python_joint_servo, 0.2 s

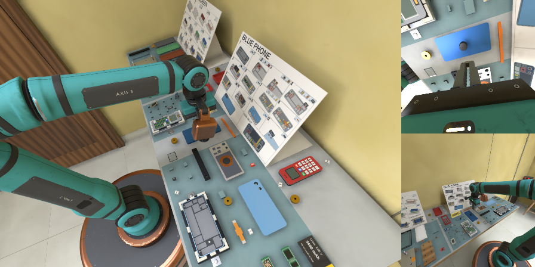R joints -32 -18 124 0 73 102, 406 212 83, 1 0 -100, 94 34 1, 8. Camera 496 -282 646, -13 62 -77, 99 2 -15
arm.servo_j([-0.553, -0.306, 2.167, -0.005, 1.275, 1.775])
arm.gripper.move(0.008)

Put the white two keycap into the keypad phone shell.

arm.servo_j([-0.719, -0.373, 2.207, 0.000, 1.304, 1.918])
arm.gripper.move(0.007)
